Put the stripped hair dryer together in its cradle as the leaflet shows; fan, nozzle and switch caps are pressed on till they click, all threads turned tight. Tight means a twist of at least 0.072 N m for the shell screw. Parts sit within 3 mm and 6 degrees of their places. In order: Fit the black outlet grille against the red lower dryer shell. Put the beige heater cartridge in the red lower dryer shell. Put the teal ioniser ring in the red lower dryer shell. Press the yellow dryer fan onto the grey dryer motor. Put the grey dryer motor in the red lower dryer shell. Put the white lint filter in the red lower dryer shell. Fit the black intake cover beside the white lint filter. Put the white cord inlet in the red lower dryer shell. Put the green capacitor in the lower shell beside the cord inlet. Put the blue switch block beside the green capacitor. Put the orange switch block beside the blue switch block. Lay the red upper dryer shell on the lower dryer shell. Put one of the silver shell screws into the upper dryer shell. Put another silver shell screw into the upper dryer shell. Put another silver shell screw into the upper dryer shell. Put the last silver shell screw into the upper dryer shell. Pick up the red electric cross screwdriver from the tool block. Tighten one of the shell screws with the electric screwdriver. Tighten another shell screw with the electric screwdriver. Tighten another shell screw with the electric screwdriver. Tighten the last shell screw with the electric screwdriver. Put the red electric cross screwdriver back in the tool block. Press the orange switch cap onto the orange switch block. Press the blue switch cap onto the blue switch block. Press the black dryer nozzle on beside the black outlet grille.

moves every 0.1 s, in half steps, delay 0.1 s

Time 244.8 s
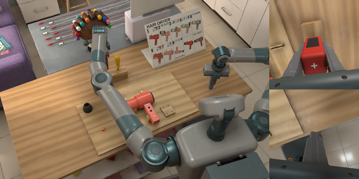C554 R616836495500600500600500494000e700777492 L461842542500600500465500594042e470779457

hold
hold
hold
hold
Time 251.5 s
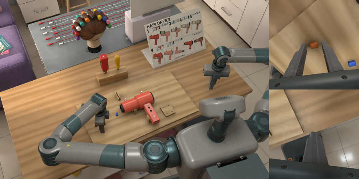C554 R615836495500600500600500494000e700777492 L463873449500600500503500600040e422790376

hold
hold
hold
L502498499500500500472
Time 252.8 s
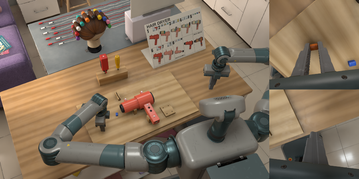C554 R615836495500600500600500494000e700777492 L464869450500600500505500600020e422789377

L582398533500538500500
L597400540500546500500
L605414544498550501500
L607430545498554501500
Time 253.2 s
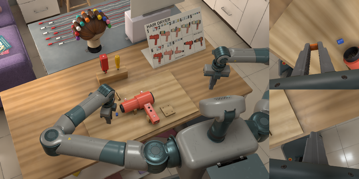C554 R615836495500600500600500494000e700777492 L477854455499600500527500596020e423784389

L609450544498554501500
L610466546500554500500e543482623
L612480545499552498500e547488619
L612490545499552498500e552492617
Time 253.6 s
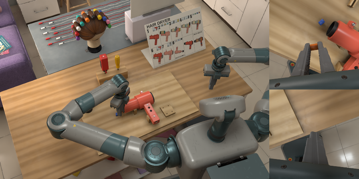C554 R615836495500600499600500494000e700777492 L493848462499600500552501585020e429781407

L612494547499552498500e555494614
L612498545502554499500
L610498546502554499500
L610500546502554499500
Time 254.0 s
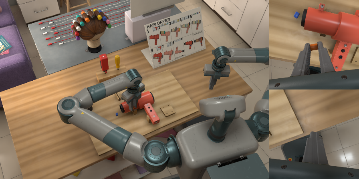C554 R615836495500600500600500494000e700777492 L510848470499600500574501567020e438780425

L607502545500552500500
L599508541500548500500
L575520531502536499500
L547532517
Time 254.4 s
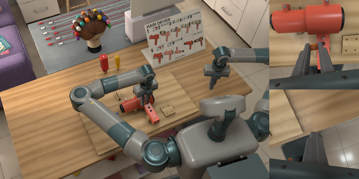C554 R616836495500600499600500494000e700777492 L525849477499600499589501546020e449781439

L522530507
hold
L502508499500502500500
L499500498
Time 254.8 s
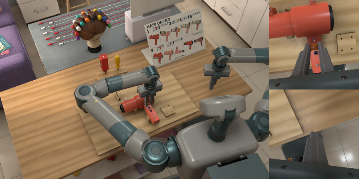C554 R616836495500600500600500494000e700777492 L527853478499600500590500543020e451784441

hold
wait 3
L499498496
L497498497
Le497494499
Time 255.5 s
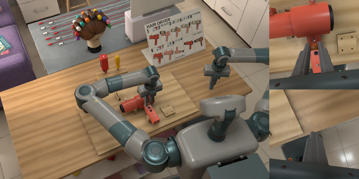C554 R616836495500600499600500494000e700777492 L527853478499600500591501542020e451784441

hold
hold
hold
hold
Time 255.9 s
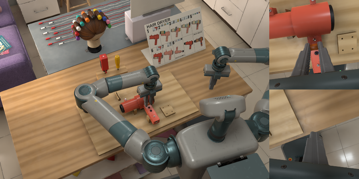C554 R616836495500600499600500494000e700777492 L527853478499600500591501542020e451783441

L501502496
L504504492
L506506492
L507508491
L507508491
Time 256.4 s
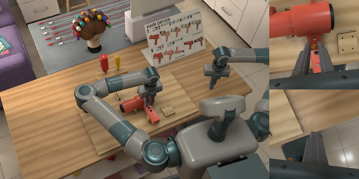C554 R616836495500600499600500494000e700777492 L528854477499600500591501542020e451783441

L506510492
L504510492501500497500
L502512493
L501512496
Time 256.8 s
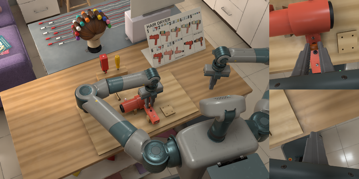C554 R616836495500600499600500494000e700777492 L529855476500600500591500542020e451785441

L501512496
L501512497
L501512497
L499514498
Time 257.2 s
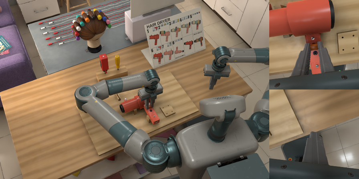C554 R616836495500600499600500494000e700777492 L529857476500600500591500542020e451786441

L499514498
L499516496
L499520496
L499520496
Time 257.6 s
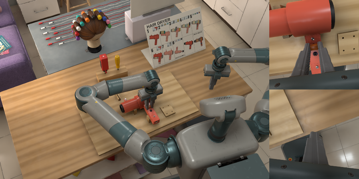C554 R616836495500600500600500494000e700777492 L529858476500600501591500542020e451786441

L499500498500500500500
hold
hold
hold
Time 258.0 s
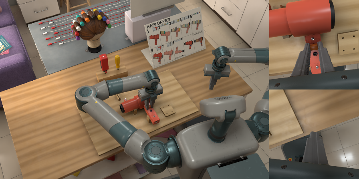C554 R616837495500600499600500494000e700777492 L529858476500600501591500542020e451786441

hold
hold
L501500497500500500513
hold
hold
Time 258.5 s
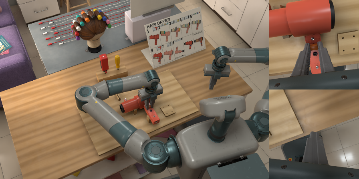C554 R616836495500600499600500494000e700777492 L529858476500600501591500542032e451787441

hold
L499496496
hold
L499494498
L499478498
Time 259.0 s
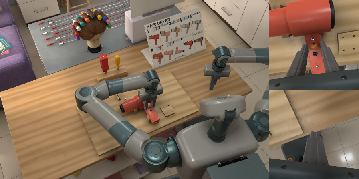C554 R616836495500600499600500494000e700777492 L529858476500600501591500542033e451786441

L497458499500498500500
L482446496500486500500
L462446494500472500503
L443456495500460500500
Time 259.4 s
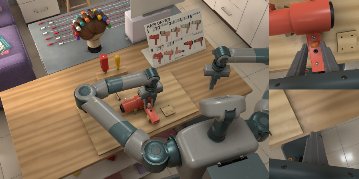C554 R616836495500600499600500494000e700777492 L527851476500600501588500547034e450783440

L432468494500452500500
L428478494498448501500
L428484494498446501500
L428488494500446500500
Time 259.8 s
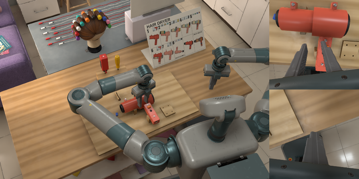C554 R616836495500600499600500494000e700777492 L516847475500600500573500568036e443781432

L428492494500448500500
L426494494500448500500e464496447
L426496494500448500503e466492446
L426500494501446502500
